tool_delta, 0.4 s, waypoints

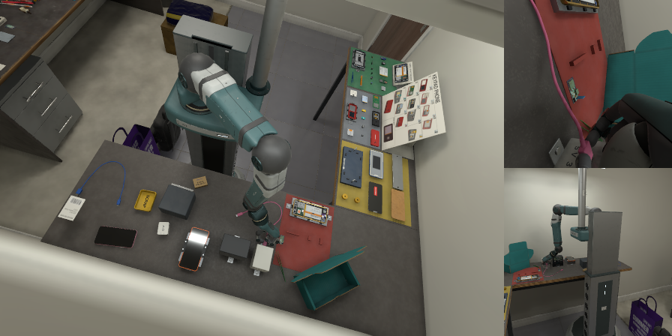R 201 1061 156, -17 82 -55, 97 3 -26, 4, tips 18 33 107, 19 60 107, 6 45 62. Base. Camera 1102, 12 89 43, 99 -14 0

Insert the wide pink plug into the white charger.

R497504503500500500496t502522487i504479485m500500500 B500500499
